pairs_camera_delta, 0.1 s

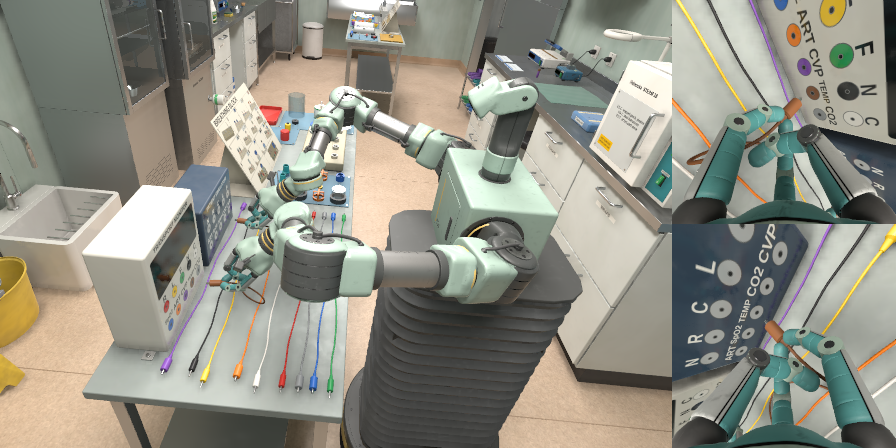R -250 -9 1171, -73 49 47, 67 66 35, 15, tips 0 28 102, 10 2 145, -8 1 144. L -265 136 966, -74 59 34, -67 -57 -48, 16, tips 0 -29 103, 9 -3 145, -9 -3 145. Base. Camera 1614, 7 -81 -58

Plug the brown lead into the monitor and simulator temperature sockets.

R: position x=-20 y=+13 z=+2 rotation rx=+0.2 ry=-3.4 rz=-2.5 grip=-15 thumb thumb_x=+0 thumb_y=+0 thumb_z=+0 index index_x=-14 index_y=-2 index_z=-7 middle middle_x=+14 middle_y=-2 middle_z=-7 | L: position x=-20 y=+4 z=+14 rotation rx=-0.2 ry=+3.7 rz=+2.8 grip=-15 thumb thumb_x=+0 thumb_y=+0 thumb_z=+0 index index_x=-14 index_y=+2 index_z=-7 middle middle_x=+14 middle_y=+2 middle_z=-7 | base forward=+0 left=+0 turn_left=+0.0
